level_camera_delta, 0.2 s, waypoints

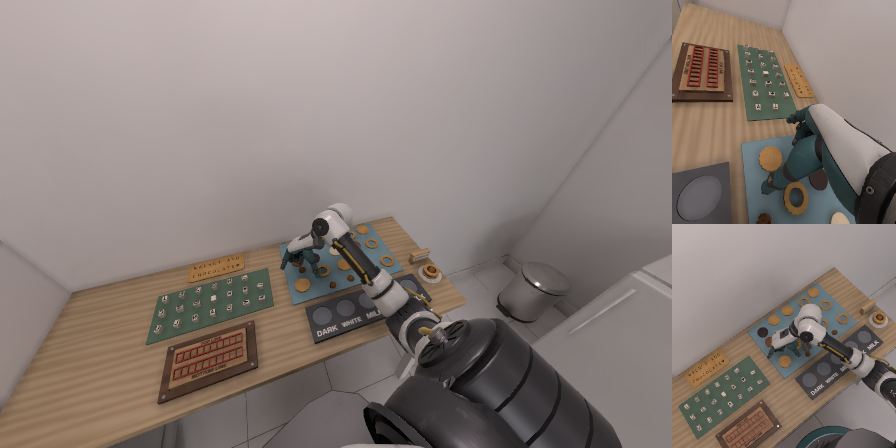R -110 566 440, -6 97 -24, -96 0 26, 72, tips 15 -12 123, 16 105 124, 6 44 74, -10 40 66, -22 39 60. Base. Camera 661, 0 65 76, 100 -1 0

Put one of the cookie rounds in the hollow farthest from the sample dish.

R500508500500499500484t500512501i499489501m500500501r500499500l501500500 B500500500
